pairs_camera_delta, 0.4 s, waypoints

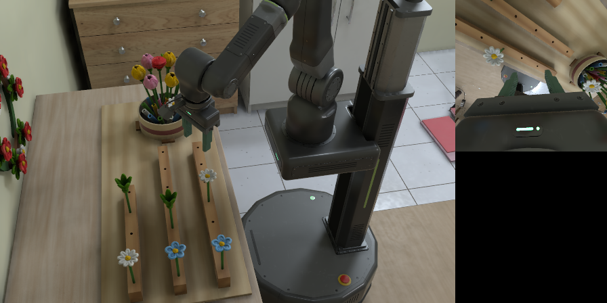R -76 -31 1240, -4 66 75, -71 -55 45, 57. Base. Camera 1030, 0 -72 -69

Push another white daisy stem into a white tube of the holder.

position x=+29 y=+71 z=-46 rotation rx=-4.8 ry=+1.4 rz=-1.5 | base forward=+0 left=+0 turn_left=+0.0
